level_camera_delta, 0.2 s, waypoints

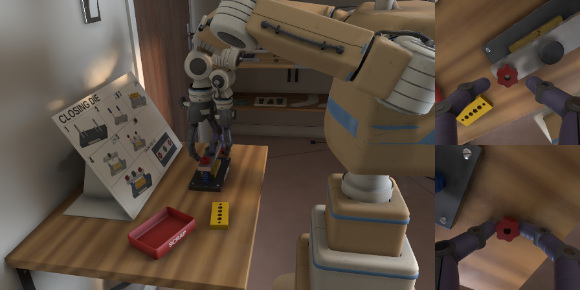R 4 505 1036, 0 100 0, -26 0 97, 24, tips 0 -21 146, 0 20 146. L -50 415 838, 0 100 -1, 66 0 75, 40, tips 0 29 146, 0 -28 147. Base. Camera 1301, -2 43 90, 100 4 0

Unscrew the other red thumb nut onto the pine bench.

R500500500500500500485t500507498i500491497 L500516500500500500499i500500500 B500500500
